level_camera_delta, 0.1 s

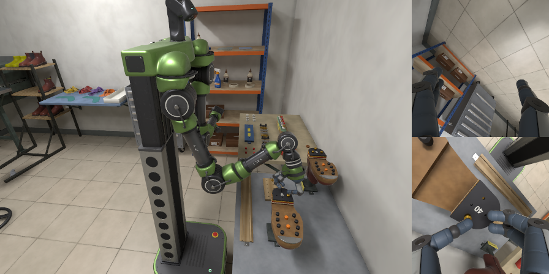R 317 671 725, -12 98 16, -60 -20 77, 23, tips 0 -21 129, 12 20 130, -12 19 130. L 21 818 1534, 6 88 48, -79 33 -51, 126, tips 0 75 145, 12 -74 147, -12 -74 147. Base. Camera 1703, -2 48 88, 100 3 0

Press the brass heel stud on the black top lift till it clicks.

R499506501504500503501t500500500i500499500m500500500 L500500500500500500500 B500500500
